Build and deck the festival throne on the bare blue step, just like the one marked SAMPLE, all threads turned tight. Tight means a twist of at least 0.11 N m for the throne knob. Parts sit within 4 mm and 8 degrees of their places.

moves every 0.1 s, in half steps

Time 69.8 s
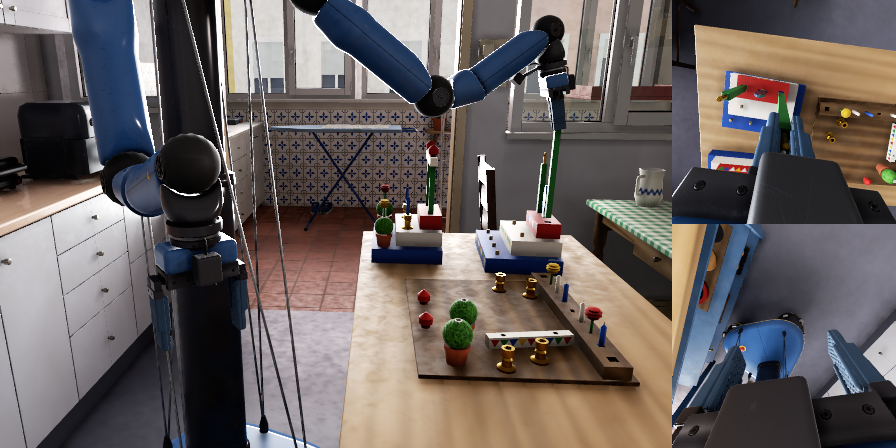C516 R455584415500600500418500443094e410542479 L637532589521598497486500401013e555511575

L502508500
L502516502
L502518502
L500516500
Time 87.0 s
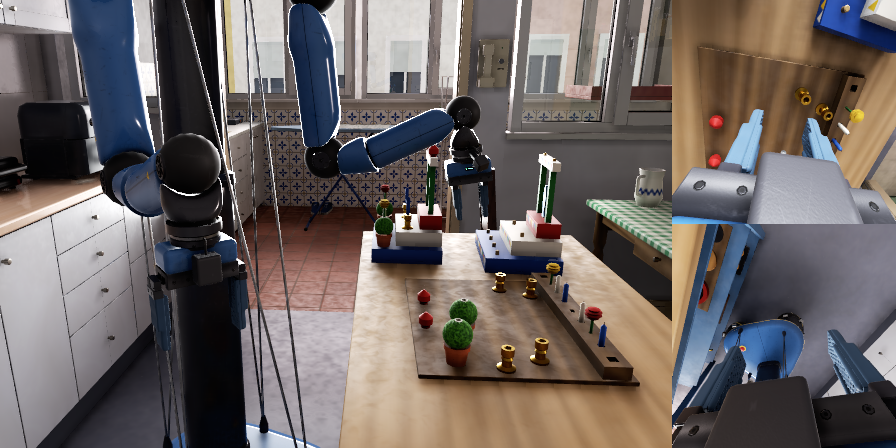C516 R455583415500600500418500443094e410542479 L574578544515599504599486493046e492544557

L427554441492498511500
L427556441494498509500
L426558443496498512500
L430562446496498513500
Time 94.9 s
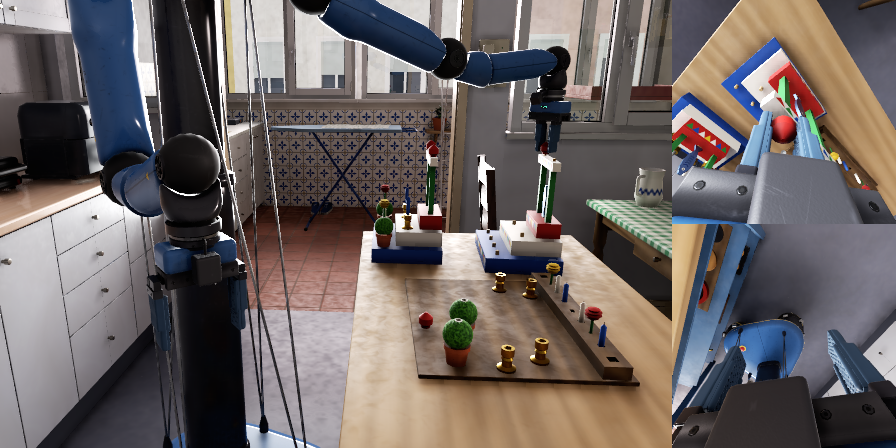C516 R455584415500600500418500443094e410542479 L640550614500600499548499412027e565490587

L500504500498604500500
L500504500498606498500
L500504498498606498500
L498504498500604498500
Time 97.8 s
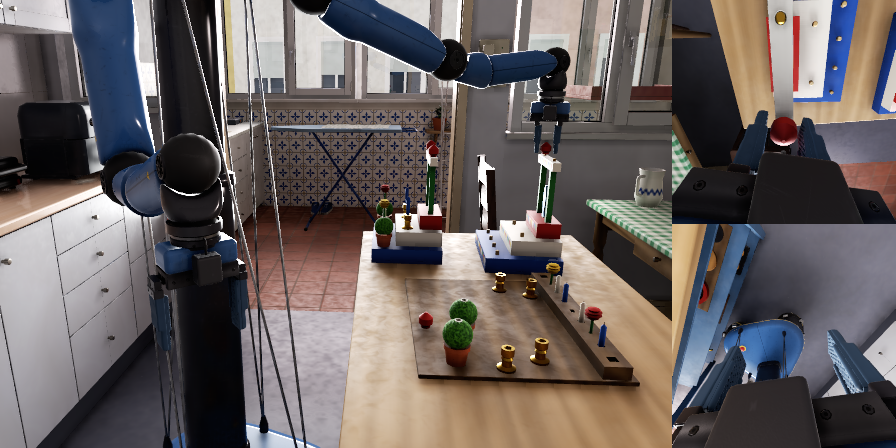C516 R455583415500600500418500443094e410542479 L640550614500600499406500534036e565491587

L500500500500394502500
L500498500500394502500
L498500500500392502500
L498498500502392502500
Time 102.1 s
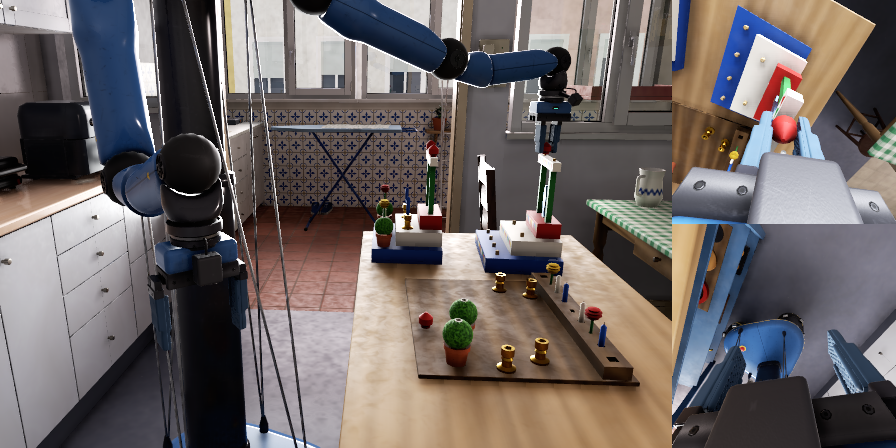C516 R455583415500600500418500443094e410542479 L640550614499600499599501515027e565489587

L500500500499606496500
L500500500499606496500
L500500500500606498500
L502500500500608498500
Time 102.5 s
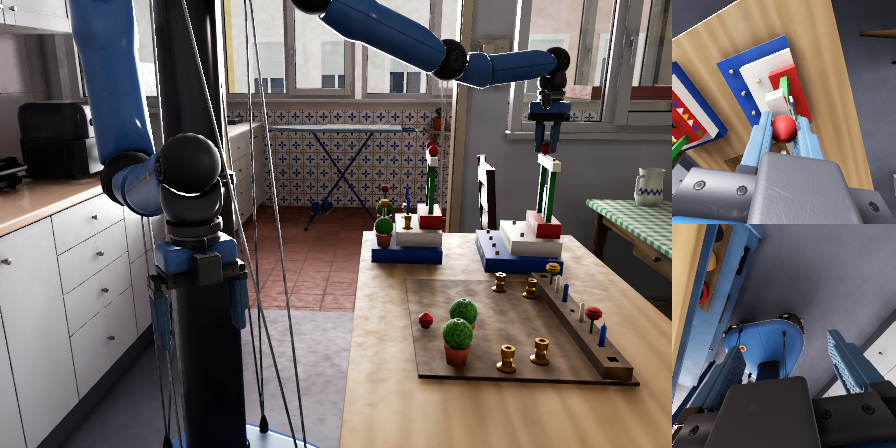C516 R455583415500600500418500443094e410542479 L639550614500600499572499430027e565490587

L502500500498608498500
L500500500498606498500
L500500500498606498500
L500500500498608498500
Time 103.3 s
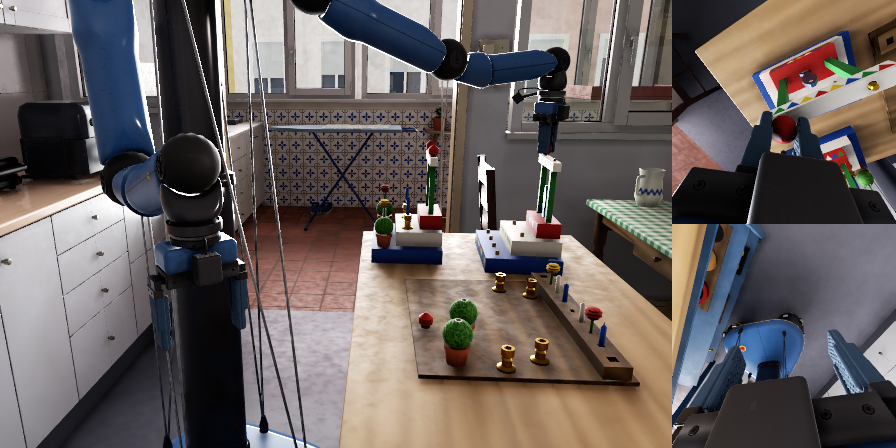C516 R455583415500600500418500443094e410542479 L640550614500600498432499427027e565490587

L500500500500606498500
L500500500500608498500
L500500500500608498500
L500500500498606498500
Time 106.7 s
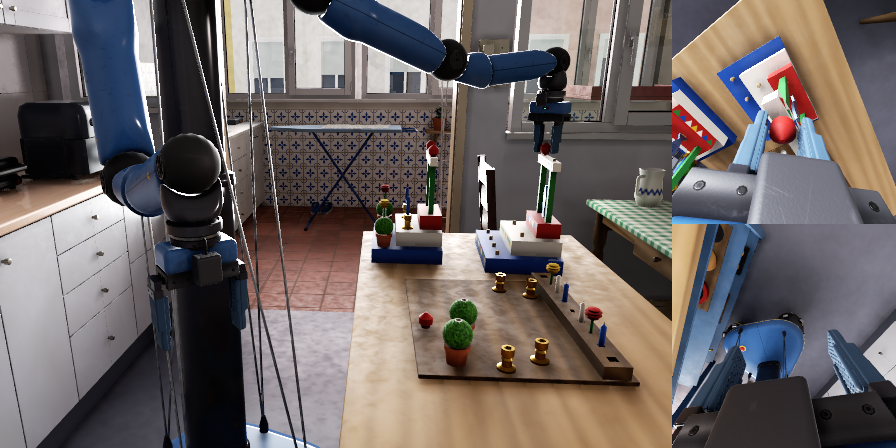C516 R455584415500600500418500443094e410542479 L640550614500600498576499435036e565491587

L500500500500392502500
L500498500500394502500
L498500500500394502500
L500500500502392502500
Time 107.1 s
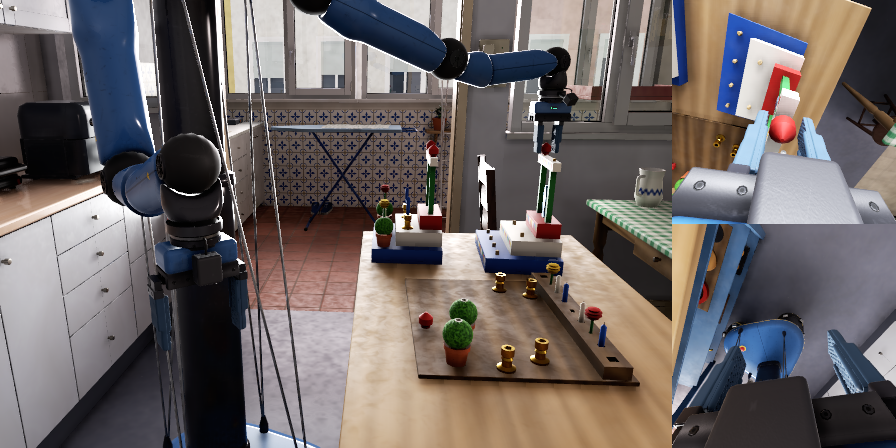C516 R455583415500600500418500443094e410542479 L640550613500600498599500511036e565490587

L500500500502392502500
L500498500500394500500
L498500502500394500500
L500498502500394502500
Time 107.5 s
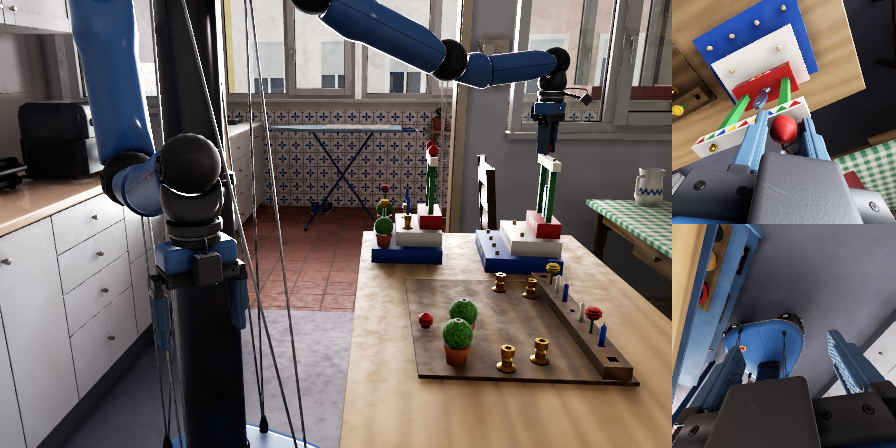C516 R455584415500600500418500443094e410542479 L640550613500600498567501574036e565491587

L500498500500394502500
L500500500502400502500
L498500500500438502500
L500498500500480500500
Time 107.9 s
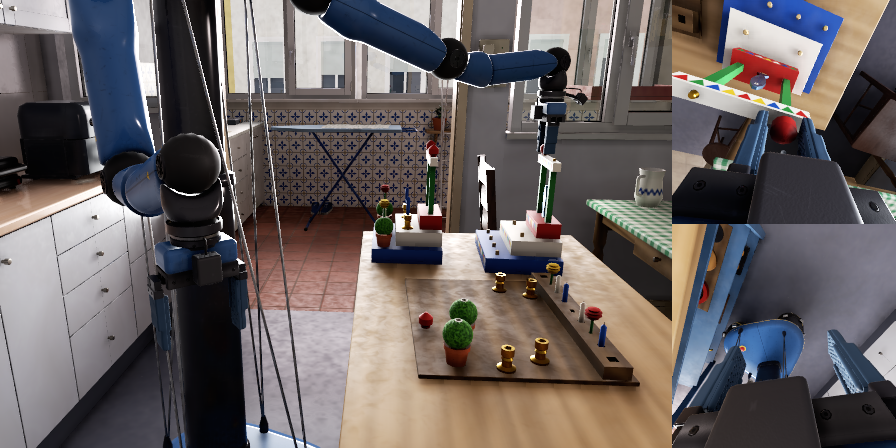C516 R455583415500600500418500443094e410542479 L640550614500600498496502600036e565490587

hold
L500500500500500500464
hold
hold
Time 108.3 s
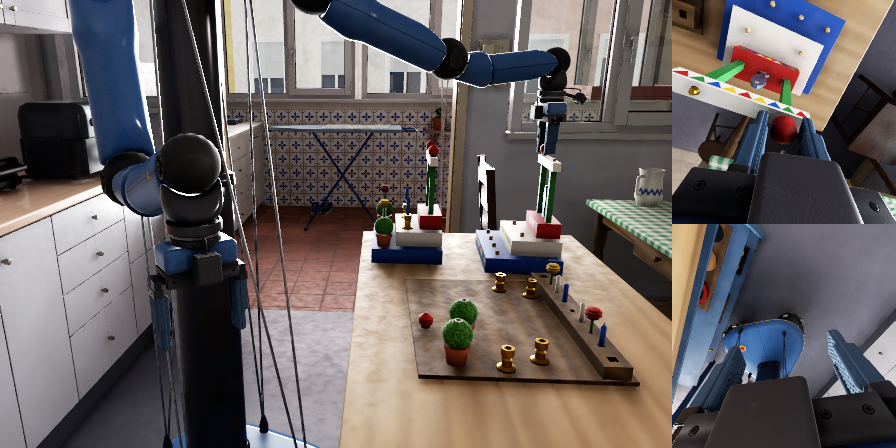C516 R455583415500600500418500443094e410542479 L640550614500600498494502600031e565490587

hold
hold
hold
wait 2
L500498500500546498500
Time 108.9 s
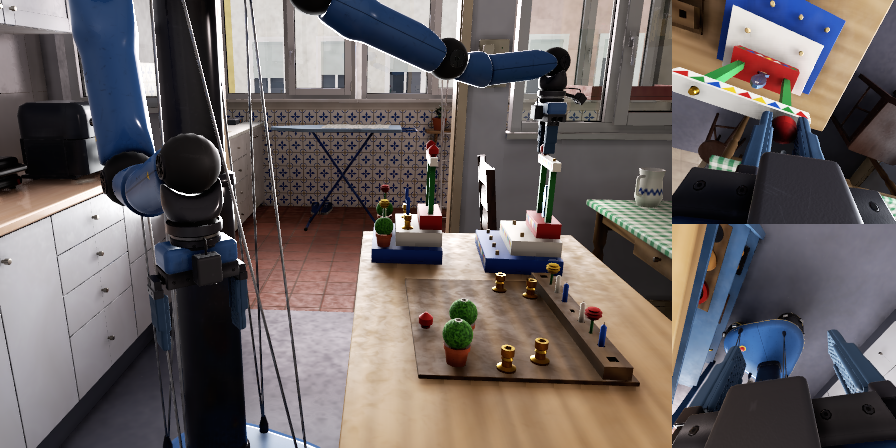C516 R455583415500600500418500443094e410542479 L640550614500600498495502600027e565490587

L500498500500592498500
L500498500500606498500
L500498500500606498500
L500498500498606498500
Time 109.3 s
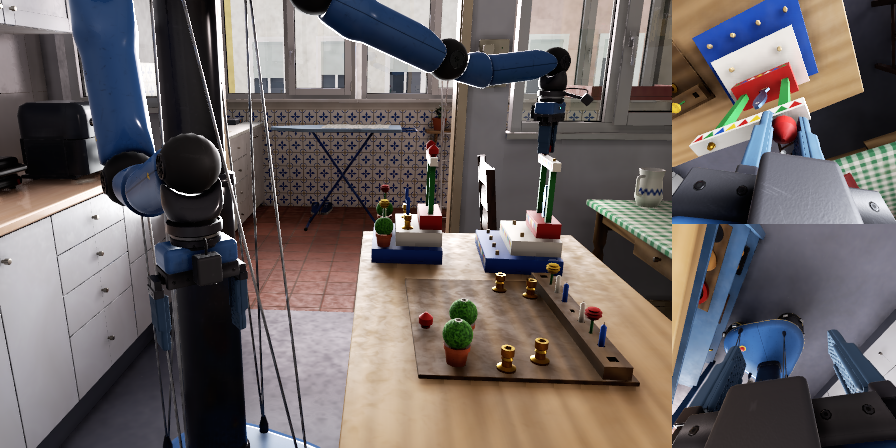C516 R455583415500600500418500443094e410542479 L640550614500600499572501569027e565490587

L500498500498606498500
L500498500500606498500
L498500500500606498500
L500500500498608498500
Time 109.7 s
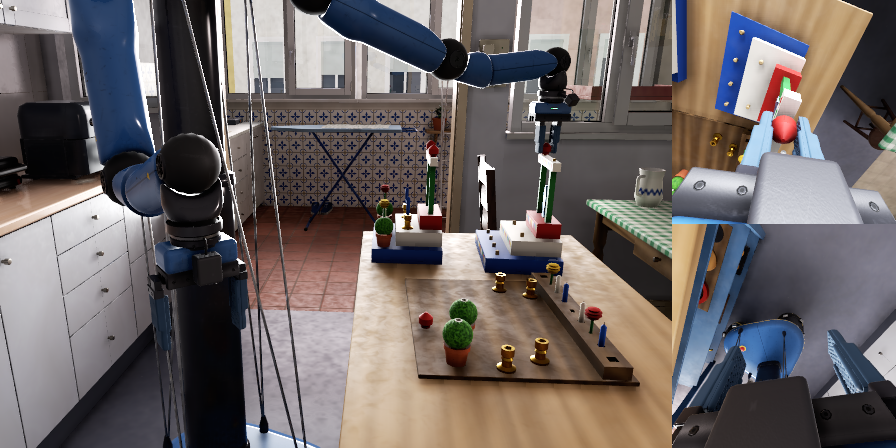C516 R455583415500600500418500443094e410542479 L640550614499600499600501495027e565490587

L500500500498608498500
L500498500498606498500
L500498500498606498500
L502498500499608496500
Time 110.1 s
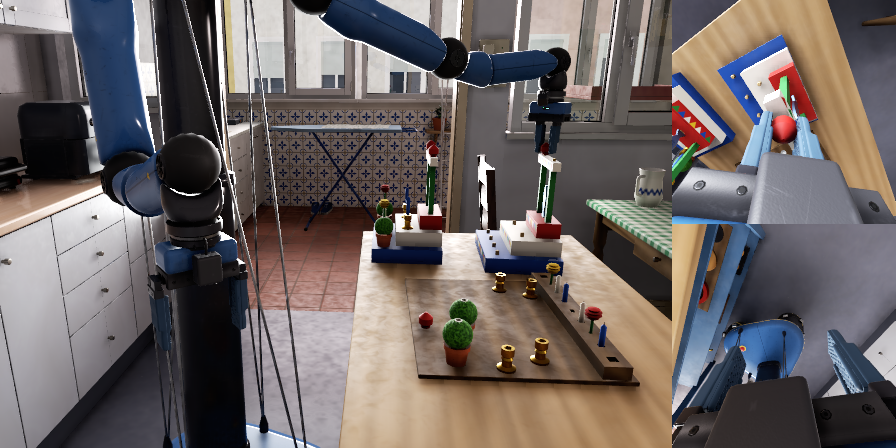C516 R455583415500600500418500443094e410542479 L640550614499600498564499423027e565490587

L500500500499608496500
L500500500498606498500
L500500498498606498500
L500500498498606498500
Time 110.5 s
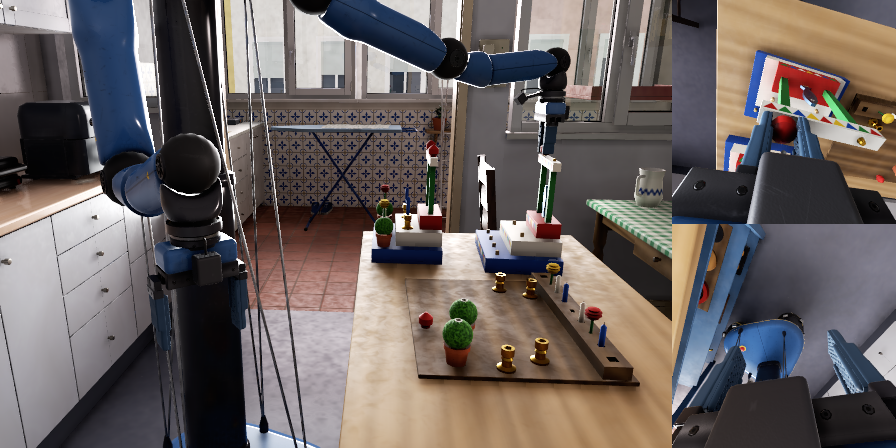C516 R455583415500600500418500443094e410542479 L640550614499600499487499401027e565490587

L500500498498606498500
L500500500498608498500
L500500500498608498500
L500500500498606498500
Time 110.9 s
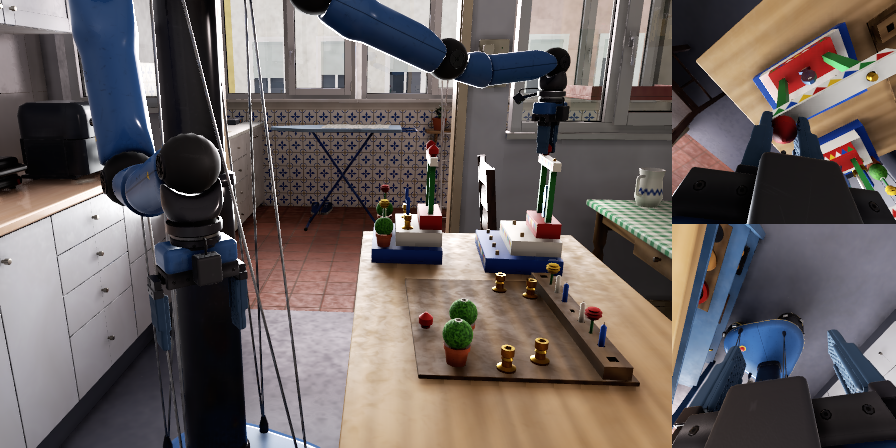C516 R455583415500600500418500443094e410542479 L640550614500600498418499442027e565490587

L500500500500606498500
L500500500500608498500
L500500500500606498500
L500500500498606498500
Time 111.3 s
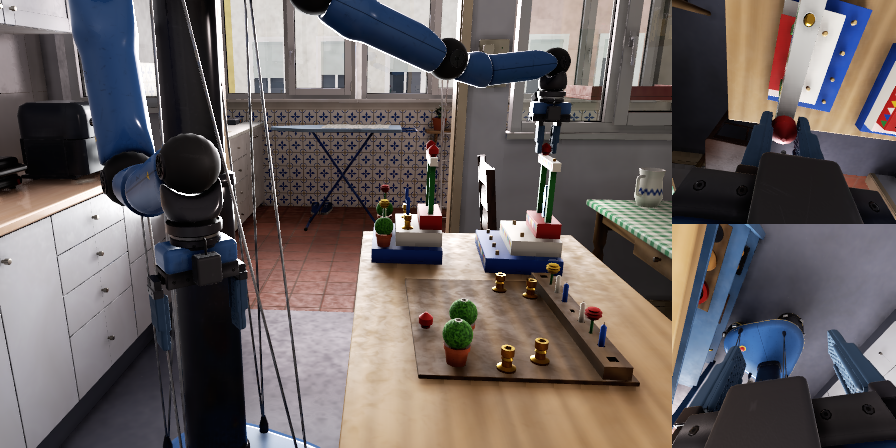C516 R455583415500600500418500443094e410542479 L640550614499600499402500520027e565490587

L500500500498608498500
L500500500499606496500
L500498498499598496510
L500498500500562498500
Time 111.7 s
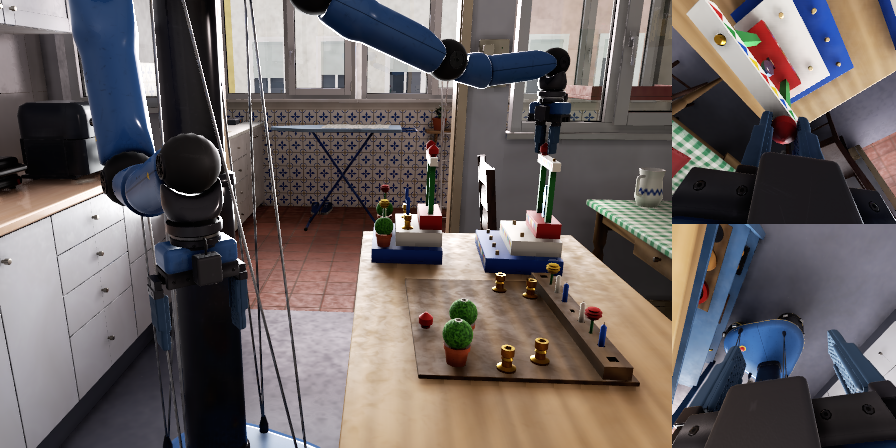C516 R455583415500600500418500443094e410542479 L639550614500600498438501578027e565490587

hold
hold
L500500500
hold
hold
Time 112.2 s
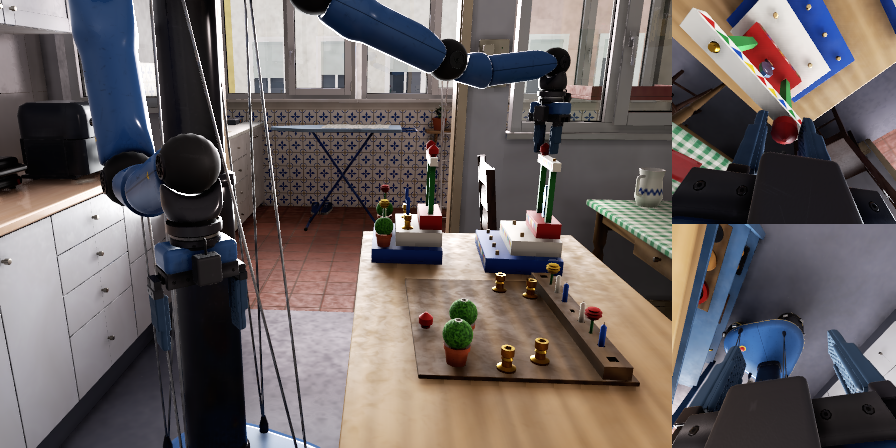C516 R455583415500600500418500443094e410542479 L640550614500600499445501584037e565490587

L500500500500454500500
L500500500500410502500
L500500500500396502500
L500498500500394502500
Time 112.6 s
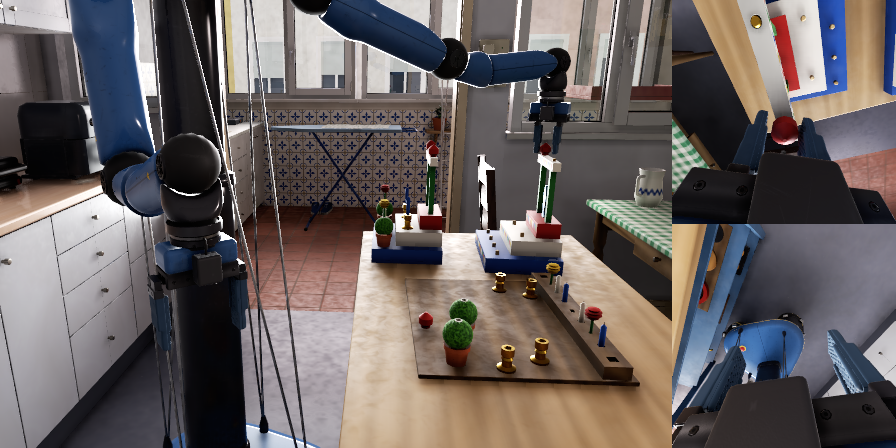C516 R455583415500600500418500443094e410542479 L640550614500600498410500544037e565490587

L498498500500392502500
L500498500502392502500
L500500500502392502500
L500498500500394500500
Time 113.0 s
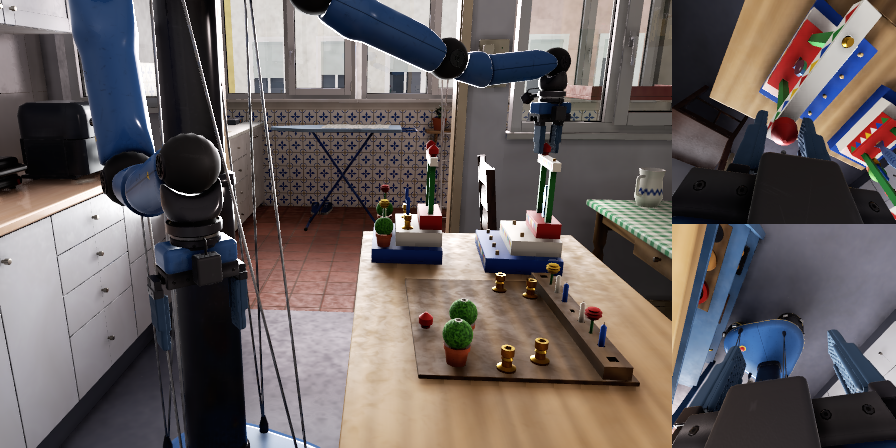C516 R455583415500600500418500443094e410542479 L640550614499600498404499473037e565490587

L498500500500394500500
L498500500500394502500
L500500500500394502500
L500500502500394502500
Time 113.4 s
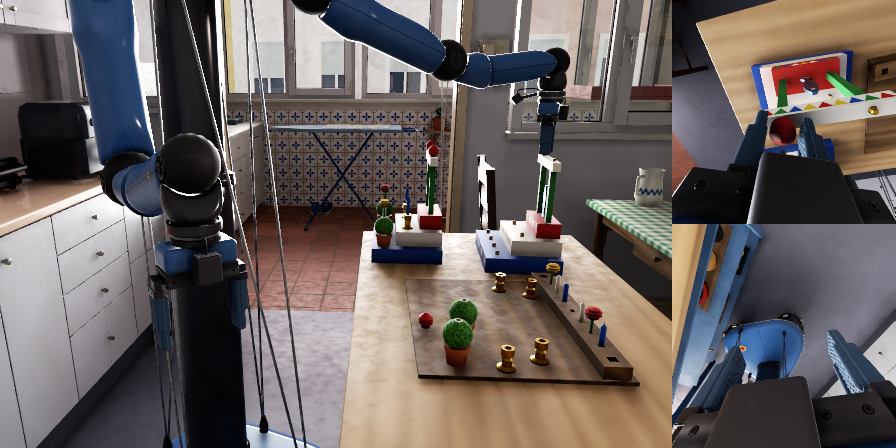C516 R455583415500600500418500443094e410542479 L640550613500600498464499407037e565491587

L500500500500394502500
L500498500500392502500
L500498500500392502500
L498498500500394502500
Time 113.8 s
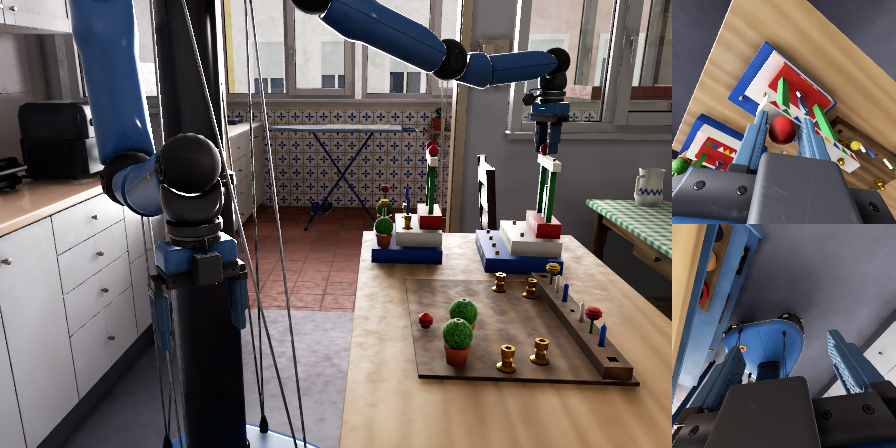C516 R455583415500600500418500443094e410542479 L640550614500600498534498406037e565490587

L498500500500394502500
L500500500500394502500
L500500500502394502500
L500498500502392502500
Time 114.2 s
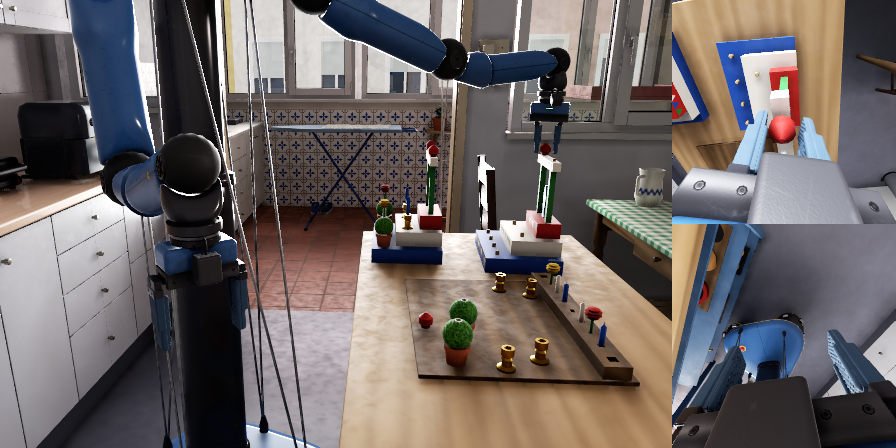C516 R455583415500600500418500443094e410542479 L640550614500600499596500471037e565490587

L500498500500394502500
L500500500500394500500
L500500502500394500500
L498500500500394502500
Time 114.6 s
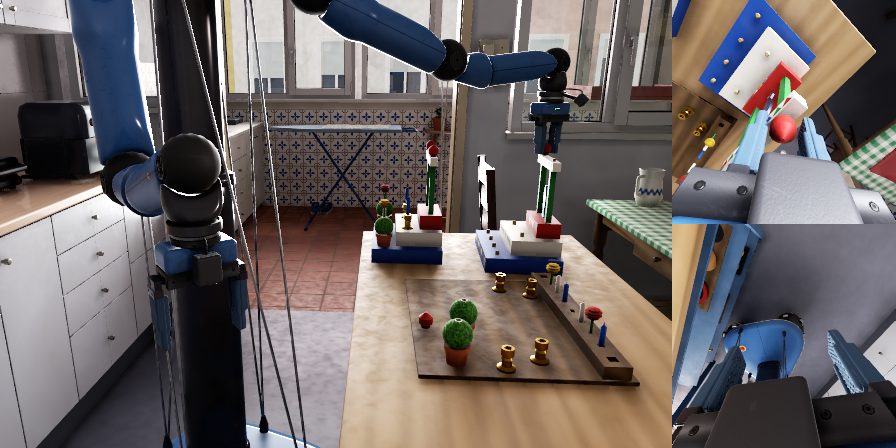C516 R455584415500600500418500443094e410542479 L640551613500600498591501541037e565490587

L500498500500392502500
L500500500502392502500
L500500500502394502500
L500498500500402500500
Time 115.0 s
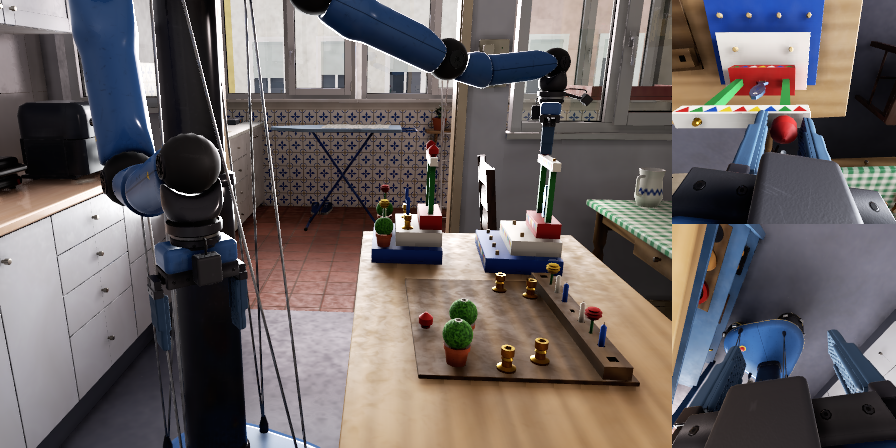C516 R455583415500600500418500443094e410542479 L640551614499600499522502598037e565490587

L500498500500438500500
hold
hold
L500500500500500500464
hold
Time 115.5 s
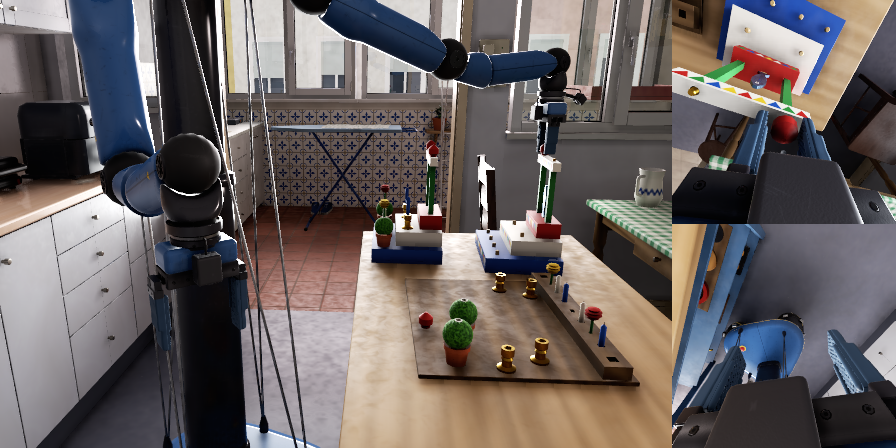C516 R455583415500600500418500443094e410542479 L640551613500600498495502600037e565490587

hold
hold
hold
hold
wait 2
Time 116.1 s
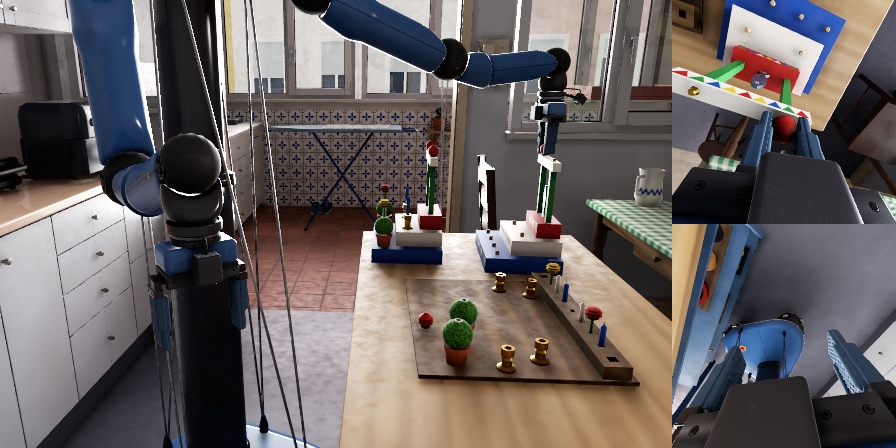C516 R455583415500600500418500443094e410542479 L640551613500600498495502600027e565490587

L500498502500546500500
L498498502500592498500
L498498500500606498500
L500500500500606498500
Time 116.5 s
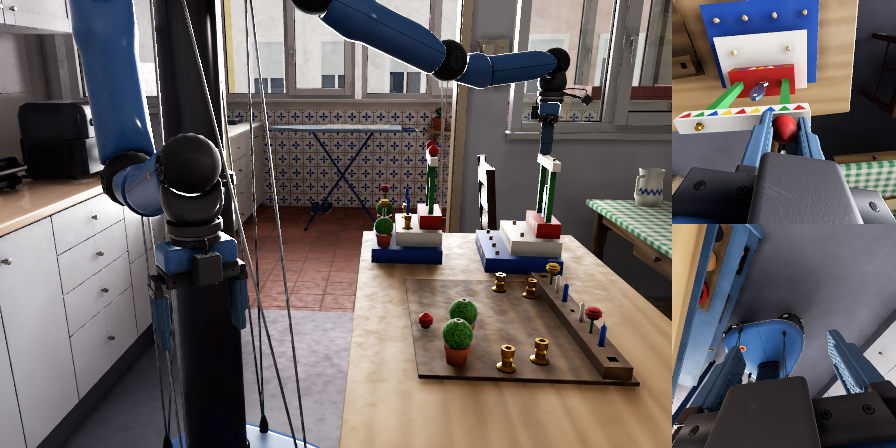C516 R455583415500600500418500443094e410542479 L640550614500600499548501588027e565491587

L500500500498606498500
L500498500498606498500
L500498500500608498500
L500498500500608498500
